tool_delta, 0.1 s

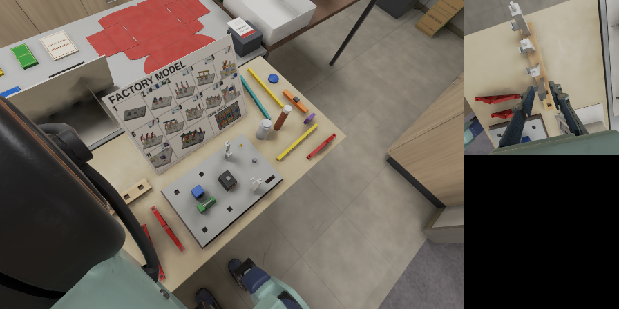R -300 624 115, -1 100 0, -63 0 78, 38. Base. Camera 741, 10 92 39, 99 -10 0

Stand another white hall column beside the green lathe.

R500500500500500500462 B500500500
